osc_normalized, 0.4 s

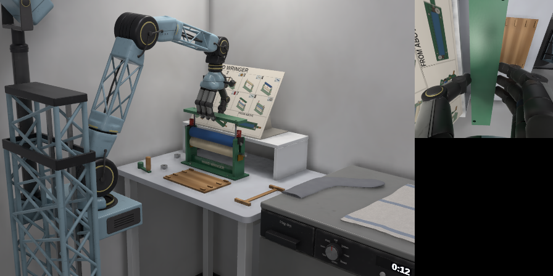R 700 43 248, -1 1 -100, -100 1 1, 50, tips 0 -38 176, 30 36 178, 0 35 178, -30 35 178. Camera -938 -1503 754, 69 67 -26, 70 -72 0

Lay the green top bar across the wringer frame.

[-0.004, 0.003, -0.055, 0.000, 0.000, 0.000, 0.53, 0.000, 0.000, 0.000, 0.000, 0.000, 0.000, 0.000, 0.000, 0.000, 0.000, 0.000, 0.000]
